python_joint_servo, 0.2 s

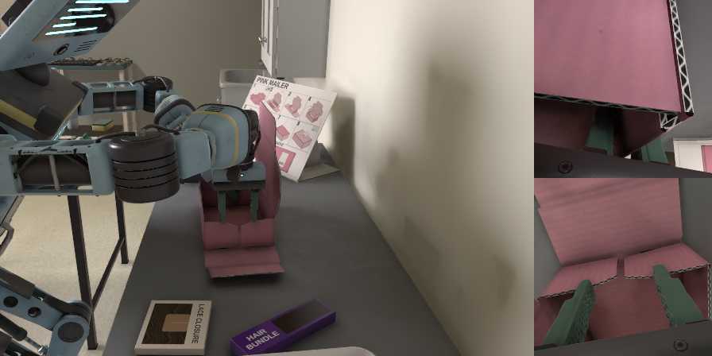R joints 130 28 -95 89 96 -88 -29, 562 -123 81, 0 1 -100, -100 1 0, 57. L joints 124 31 -100 111 49 -81 85, 580 115 38, 59 6 -81, 1 100 8, 14. Torso joints 290. Base. Camera 437 -1087 538, 18 92 -35, 98 -18 2
right.servo_j([2.277, 0.481, -1.654, 1.552, 1.672, -1.535, -0.499])
right.gripper.move(0.057)
left.servo_j([2.161, 0.535, -1.743, 1.945, 0.858, -1.409, 1.485])
left.gripper.move(0.014)
torso.move(0.290)
base.move(0.000, 0.000, 0.000)

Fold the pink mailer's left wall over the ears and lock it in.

right.servo_j([2.257, 0.481, -1.668, 1.551, 1.659, -1.519, -0.502])
right.gripper.move(0.059)
left.servo_j([2.177, 0.497, -1.752, 1.919, 0.879, -1.456, 1.463])
left.gripper.move(0.010)
torso.move(0.289)
